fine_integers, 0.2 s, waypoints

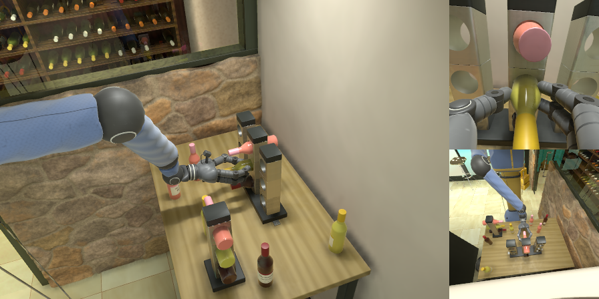R 990 110 159, 98 -1 -19, -1 -100 0, 38, tips 0 -31 176, 15 30 178, -15 30 177. Base. Camera 688 -830 1010, 20 77 -61, 95 -31 -8
98960,10960,15880,24167,-96,20012,3804,0,-3055,17625,1517,3037,17796,-1517,2960,17747,0,0,0

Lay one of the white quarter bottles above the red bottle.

99497,10833,15925,24256,-14,19987,2335,0,-1053,16913,1517,1480,17336,-1517,1405,17329,-45,-50,-1
